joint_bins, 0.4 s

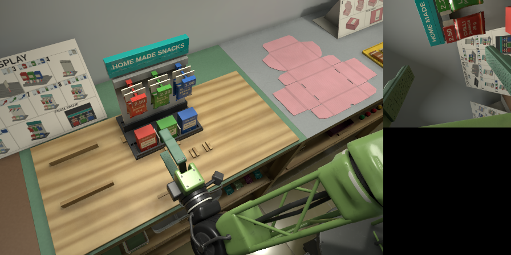R joints -19 45 103 -111 81 -120, 982 86 261, 67 -74 6, 4 -4 -100, 104. Torso joints 554. Base. Camera 879 393 806, 8 -57 -82, -98 -20 5

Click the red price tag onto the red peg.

done
